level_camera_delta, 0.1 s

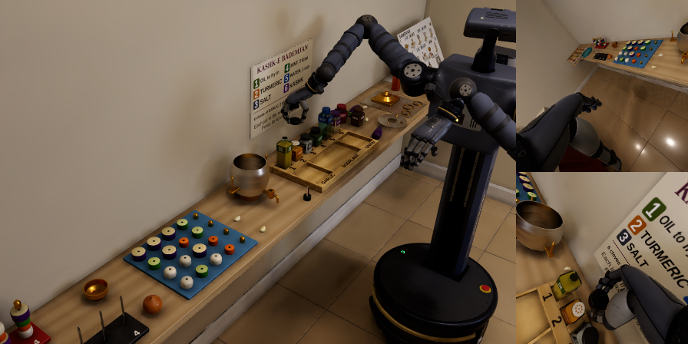R 156 990 1962, -1 100 0, -99 -1 10, 34, tips 15 21 124, 25 69 126, 6 71 125, -10 42 56, -22 42 51. L 482 825 1396, 0 100 0, 86 0 50, 96, tips 15 12 123, 21 -106 124, 4 -106 125, -13 -107 122, -28 -104 102. Base. Camera 1192, 1 53 85, 100 -1 0

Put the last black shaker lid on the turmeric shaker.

R501509499500500500485t502526493i497486496m500487495r500500500l500500500 L500500499500500500500 B500500500
